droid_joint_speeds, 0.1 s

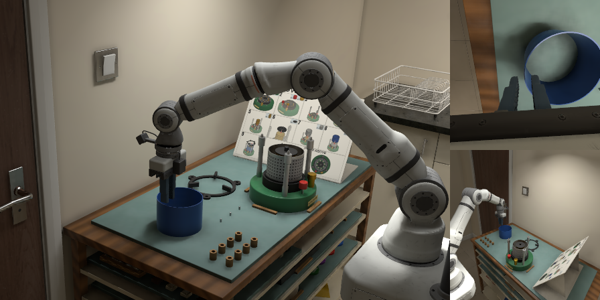R joints -25 42 75 0 63 19, 644 266 131, 0 0 -100, 11 -99 0, 18. Torso joints 508. Base. Camera -226 1359 815, 50 -79 -36, -83 -55 5

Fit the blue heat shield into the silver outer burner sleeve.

[0.00, 0.06, 0.06, 0.00, -0.13, -0.04, 0.83, 0.000, 0.000, 0.000, 0.00]
